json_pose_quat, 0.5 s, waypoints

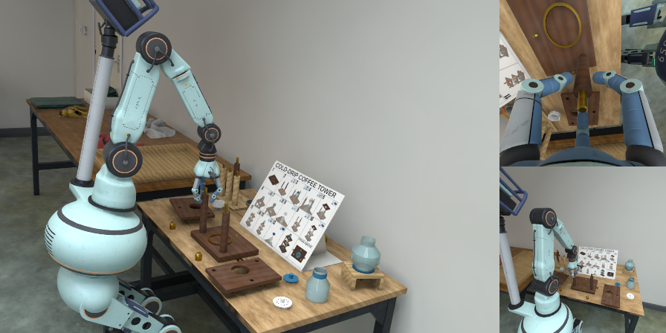R 261 -47 165, 1 0 -100, -73 69 -1, 35, tips 0 -25 147, 23 13 147, -22 13 147. Base. Camera -547 -1575 839, 52 80 -30, 85 -52 9
{"arm": {"position": [0.261, -0.047, 0.165], "rotation": [0.002, -0.397, 0.918, -0.003], "gripper": 0.035, "thumb": [0.000, -0.025, 0.147], "index": [0.023, 0.013, 0.147], "middle": [-0.022, 0.013, 0.147]}, "base": [0.000, 0.000, 0.000]}

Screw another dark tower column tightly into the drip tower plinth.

{"arm": {"rotation": [0.001, -0.535, 0.845, -0.003], "thumb": [0.000, -0.026, 0.147], "middle": [-0.022, 0.012, 0.147]}}
